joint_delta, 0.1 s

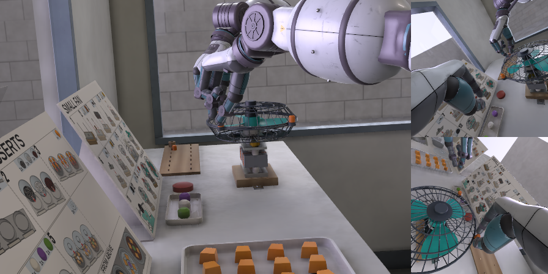R joints 135 54 -89 106 96 -59 2, 758 -151 178, -1 -1 -100, 64 77 -1, 3, tips 21 40 154, 24 73 156, 9 54 85. L joints 133 64 -90 116 89 -37 8, 743 144 206, 24 -26 -94, -62 70 -35, 0, tips 21 -44 153, 24 -72 155, 8 -54 93. Torso joints 278. Base. Camera 707 1263 386, 5 -98 -20, -100 -4 -5

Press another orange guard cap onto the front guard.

R500500500500500500500503t500497500i500503500m500500500 Lt500500500 B500500500
